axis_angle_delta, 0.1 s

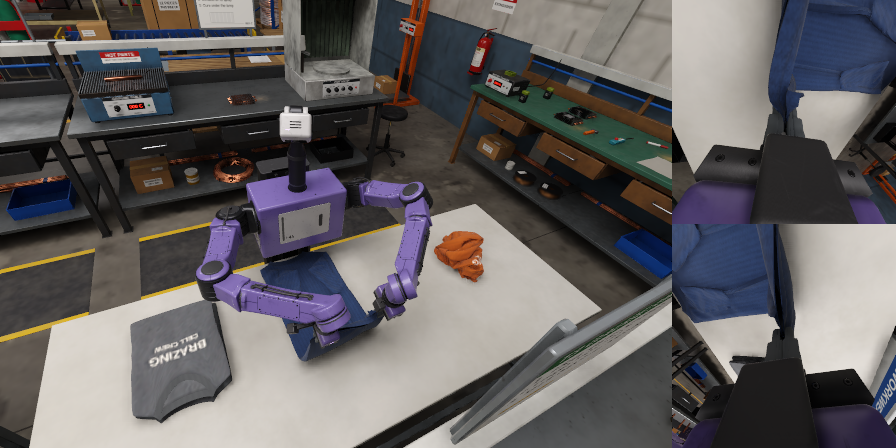R 528 -112 1043, -26 0 -97, 97 0 -26, 4. L 518 105 1023, -26 0 -97, -97 0 26, 8. Base. Camera 944 -322 1909, -65 36 -67, 43 90 7

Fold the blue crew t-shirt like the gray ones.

right position: -1.2 0.0 3.0; rotation: 0.11 -0.99 0.00 1.0; gripper: 0.0
left position: -1.2 -0.1 2.8; rotation: 0.12 -0.99 0.00 1.2; gripper: 0.7
base: 0.0 0.0 0.0
